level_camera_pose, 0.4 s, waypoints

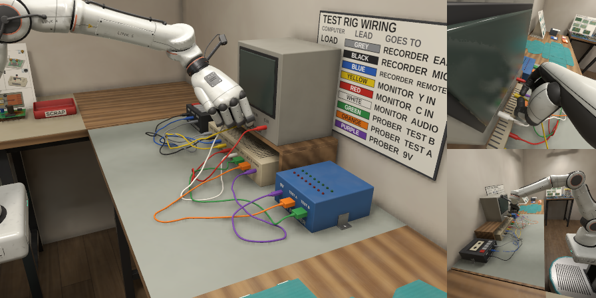R 57 375 1015, 39 90 20, 45 1 -89, 0, tips 25 54 154, 26 79 156, 9 65 88, -15 62 78, -32 60 71. Base. Camera 519, 0 40 92, 100 0 0
R514594504539590520545501411000t500500500i500500500m500500500r500500500l500500500 B500500500

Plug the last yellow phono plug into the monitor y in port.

R515594504t501511494i502491495r500500501l501500500 B500501500
